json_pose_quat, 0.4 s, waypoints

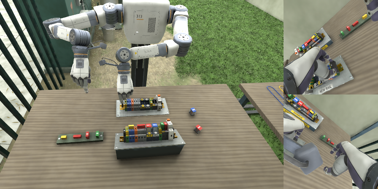R 560 -333 153, 0 0 -100, 100 -5 0, 35, tips 15 12 124, 15 81 125, 6 44 74, -10 40 66, -21 39 60. L 591 -170 81, 0 0 -100, -100 0 0, 15, tips 16 -26 124, 16 -66 125, 7 -45 63, -10 -43 56, -22 -42 50. Base. Camera 1140 -158 693, -68 11 -72, 10 99 5
{"right": {"position": [0.560, -0.333, 0.153], "rotation": [0.001, -0.726, -0.688, -0.001], "gripper": 0.035, "thumb": [0.015, 0.012, 0.124], "index": [0.015, 0.081, 0.125], "middle": [0.006, 0.044, 0.074], "ring": [-0.010, 0.040, 0.066], "little": [-0.021, 0.039, 0.060]}, "left": {"position": [0.591, -0.170, 0.081], "rotation": [0.001, 0.709, -0.706, 0.000], "gripper": 0.015, "thumb": [0.016, -0.026, 0.124], "index": [0.016, -0.066, 0.125], "middle": [0.007, -0.045, 0.063], "ring": [-0.010, -0.043, 0.056], "little": [-0.022, -0.042, 0.050]}, "base": [0.000, 0.000, 0.000]}

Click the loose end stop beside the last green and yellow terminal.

{"right": {"position": [0.560, -0.334, 0.153], "middle": [0.006, 0.044, 0.073]}, "left": {"position": [0.591, -0.165, 0.059], "rotation": [0.003, 0.699, -0.715, 0.004], "gripper": 0.000, "thumb": [0.017, -0.040, 0.121], "index": [0.017, -0.053, 0.122], "ring": [-0.010, -0.042, 0.056], "little": [-0.021, -0.042, 0.051]}}
